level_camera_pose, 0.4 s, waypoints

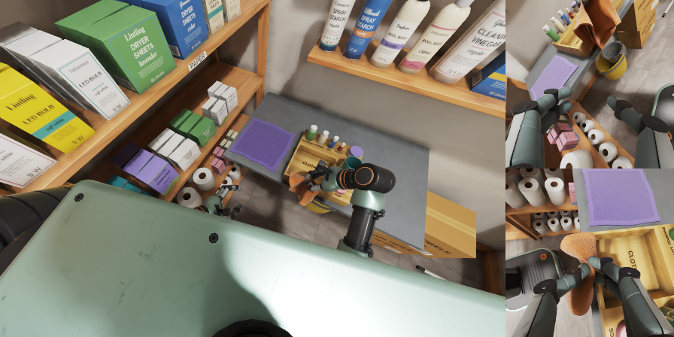R 217 592 260, -38 85 36, 56 -10 82, 0, tips 0 -8 145, 12 5 147, -12 8 144. L -58 621 195, 63 58 52, 15 57 -81, 51, tips 0 34 145, 12 -33 147, -12 -34 147. Base. Camera 728, 0 89 46, 100 0 0
R554648315462585536556490582000t500500500i500500500m500500500 L485655299563558552515557419051t500500500i500500500m500500500 B500500500

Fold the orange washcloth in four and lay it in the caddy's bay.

R563652330462585537556489582000t500519490i500482491m500492497 L485655299563559551515556418051
